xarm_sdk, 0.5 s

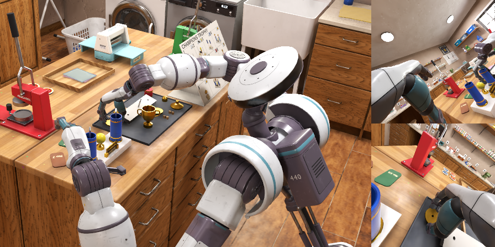R 803 -23 26, 0 0 -100, 99 16 0, 42, tips 22 27 153, 34 89 154, 9 89 154. L 565 430 222, 69 -31 -66, -60 28 -75, 119, tips 21 14 152, 30 -130 154, 6 -130 154. Base. Camera -403 1302 1081, 47 -73 -51, -81 -58 8
right.set_servo_cartesian([802.9, -22.9, 26.3, 179.8, 0.0, 99.3])
right.set_gripper_position(297)
right.move_thumb(21.7, 27.0, 152.9)
right.move_index(33.7, 89.2, 154.5)
right.move_middle(8.9, 88.6, 153.8)
left.set_servo_cartesian([565.0, 430.4, 222.5, -131.1, 0.2, -114.5])
left.set_gripper_position(850)
left.move_thumb(21.3, 13.5, 151.9)
left.move_index(29.9, -129.6, 153.6)
left.move_middle(5.8, -130.1, 154.5)
base.move(0.0, 0.0, 0.0)

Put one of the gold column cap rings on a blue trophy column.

right.set_servo_cartesian([800.6, -18.6, 89.1, 179.7, 0.0, 99.3])
right.set_gripper_position(188)
right.move_thumb(22.8, 44.6, 149.2)
right.move_index(32.5, 78.1, 152.4)
right.move_middle(8.6, 79.8, 151.6)
